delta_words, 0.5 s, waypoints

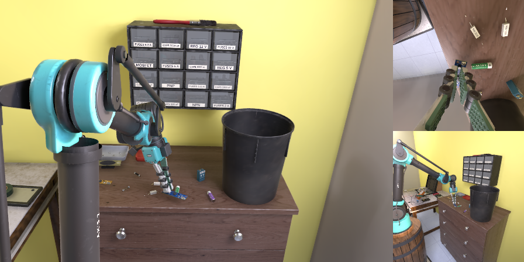R -74 617 884, 27 96 -9, 39 -3 92, 5. Camera 680, 2 42 91, 100 -4 0

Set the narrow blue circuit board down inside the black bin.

R right 85 up 154 away 14 tipaway 8 cw 31 tipleft 3 close 5
